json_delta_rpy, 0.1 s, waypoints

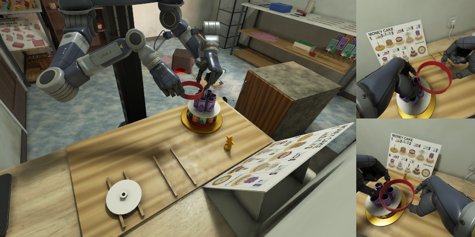R 473 31 216, 3 47 -88, 100 0 3, 21, tips 15 22 124, 15 71 125, 6 44 74, -10 40 66, -21 39 60. L 474 142 215, 4 -47 -88, -100 -1 -4, 19, tips 13 -23 124, 15 -70 125, 7 -43 69, -10 -41 62, -21 -40 56. Base. Camera 946 -282 607, -60 40 -69, 52 85 5

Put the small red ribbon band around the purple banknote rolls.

{"right": {"position": {"x": 5.6, "y": 66.0, "z": -4.6}, "rotation": {"roll": 0.4, "pitch": -0.4, "yaw": 0.5}, "grip": 0.20, "thumb": {"thumb_x": 2.9, "thumb_y": 0.0, "thumb_z": -0.8}, "index": {"index_x": 0.2, "index_y": -0.6, "index_z": 0.0}, "middle": {"middle_x": 0.0, "middle_y": 0.1, "middle_z": 0.2}, "ring": {"ring_x": -0.1, "ring_y": -0.8, "ring_z": -0.7}, "little": {"little_x": 0.3, "little_y": -0.1, "little_z": 0.0}}, "left": {"position": {"x": 5.8, "y": 62.8, "z": -4.6}, "rotation": {"roll": 0.4, "pitch": 0.0, "yaw": -0.3}, "grip": 0.17, "thumb": {"thumb_x": 2.3, "thumb_y": -1.8, "thumb_z": -0.2}, "index": {"index_x": 1.0, "index_y": 1.0, "index_z": 0.0}, "middle": {"middle_x": 0.0, "middle_y": 0.0, "middle_z": 1.0}, "ring": {"ring_x": -0.1, "ring_y": -0.2, "ring_z": 0.4}, "little": {"little_x": 0.0, "little_y": 0.0, "little_z": 1.0}}, "base": {"forward": 0.2, "left": -0.6, "turn_left": 0.0}}
